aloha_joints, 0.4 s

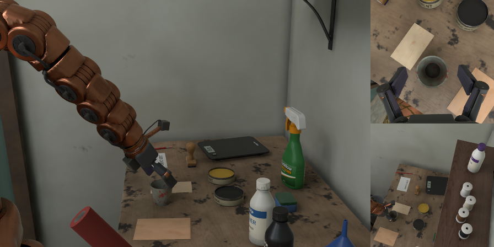R joints 95 5 10 33 22 4 112, 88 -498 72, 30 -46 -84, -83 -55 0, 92. Torso joints 506. Camera -952 -491 562, 95 -7 -31, -8 -100 -2
[1.658, 0.081, 0.175, 0.570, 0.378, 0.070, 1.957, 0.96, 0.506]

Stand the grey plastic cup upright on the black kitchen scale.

[1.642, 0.105, 0.213, 0.579, 0.365, 0.028, 1.921, 0.89, 0.506]
